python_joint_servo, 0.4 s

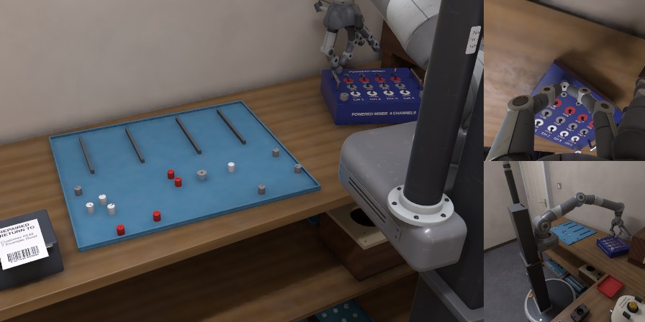R joints -4 67 -38 54 13 79 21, 778 -171 908, 2 -4 -100, 33 -94 4, 8, tips 0 -17 176, 30 125 157, 0 15 178, -30 124 157. Torso joints 786. Base. Camera -567 599 1549, 79 -28 -55, -33 -94 0
arm.servo_j([-0.062, 1.168, -0.658, 0.940, 0.223, 1.387, 0.358])
arm.gripper.move(0.008)
arm.move_thumb(0.000, -0.017, 0.176)
arm.move_index(0.030, 0.125, 0.157)
arm.move_middle(0.000, 0.015, 0.178)
arm.move_ring(-0.030, 0.124, 0.157)
torso.move(0.786)
base.move(0.000, 0.000, 0.000)

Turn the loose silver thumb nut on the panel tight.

arm.servo_j([0.022, 1.115, -0.456, 0.979, 0.096, 1.284, -0.360])
arm.move_middle(0.000, 0.016, 0.179)
